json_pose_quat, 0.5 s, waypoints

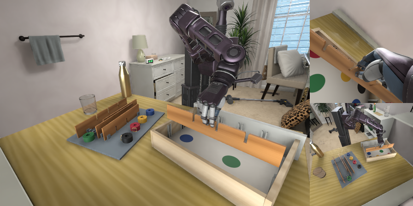R 510 -440 147, -2 -6 -100, 32 -95 5, 1, tips 13 32 104, 20 45 105, 5 46 105, -9 36 47, -19 36 43. Base. Camera 828 -735 391, -86 33 -39, 38 92 -7
{"arm": {"position": [0.510, -0.440, 0.147], "rotation": [0.029, 0.986, 0.162, -0.014], "gripper": 0.001, "thumb": [0.013, 0.032, 0.104], "index": [0.020, 0.045, 0.105], "middle": [0.005, 0.046, 0.105], "ring": [-0.009, 0.036, 0.047], "little": [-0.019, 0.036, 0.043]}, "base": [0.000, 0.000, 0.000]}

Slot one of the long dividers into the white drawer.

{"arm": {"position": [0.512, -0.440, 0.139], "rotation": [0.028, 0.986, 0.162, -0.009], "thumb": [0.015, 0.047, 0.098], "index": [0.018, 0.037, 0.102], "middle": [0.004, 0.040, 0.102], "ring": [-0.008, 0.035, 0.047], "little": [-0.018, 0.035, 0.042]}}
